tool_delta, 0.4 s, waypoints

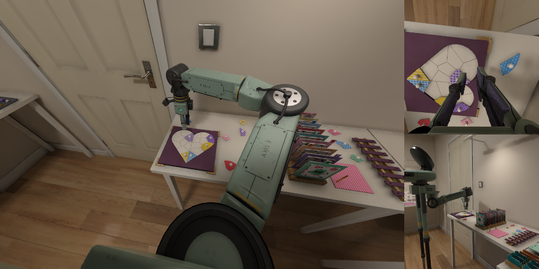R -88 469 495, 0 100 -1, 7 1 100, 22. Base. Head 10 48. Camera 538, 0 74 67, 100 0 0

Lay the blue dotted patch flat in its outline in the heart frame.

R513601507499501551500 B500500500
